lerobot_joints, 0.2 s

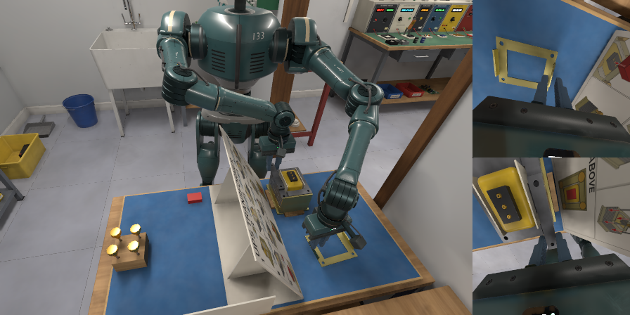R joints 87 -11 -107 86 -92 73 85, 330 137 104, 0 0 -100, 22 -98 0, 20. L joints 80 28 -103 54 -87 70 45, 590 246 58, 0 0 -100, 30 -95 0, 15. Torso joints 494. Base. Camera 958 -2 693, -75 1 -66, -2 100 4
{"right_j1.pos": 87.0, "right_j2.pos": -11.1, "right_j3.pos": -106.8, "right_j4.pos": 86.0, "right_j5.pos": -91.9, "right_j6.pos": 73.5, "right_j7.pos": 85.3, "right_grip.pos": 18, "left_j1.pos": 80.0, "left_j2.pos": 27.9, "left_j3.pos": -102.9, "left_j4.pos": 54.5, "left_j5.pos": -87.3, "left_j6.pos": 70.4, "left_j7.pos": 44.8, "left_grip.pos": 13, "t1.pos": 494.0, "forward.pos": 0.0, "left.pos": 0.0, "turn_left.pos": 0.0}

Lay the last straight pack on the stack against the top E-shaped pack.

{"right_j1.pos": 86.8, "right_j2.pos": -11.1, "right_j3.pos": -107.1, "right_j4.pos": 85.9, "right_j5.pos": -92.1, "right_j6.pos": 73.3, "right_j7.pos": 85.4, "right_grip.pos": 8, "left_j1.pos": 79.9, "left_j2.pos": 27.9, "left_j3.pos": -102.9, "left_j4.pos": 54.4, "left_j5.pos": -87.3, "left_j6.pos": 70.4, "left_j7.pos": 44.8, "left_grip.pos": 13, "t1.pos": 494.1, "forward.pos": 0.0, "left.pos": 0.0, "turn_left.pos": 0.0}
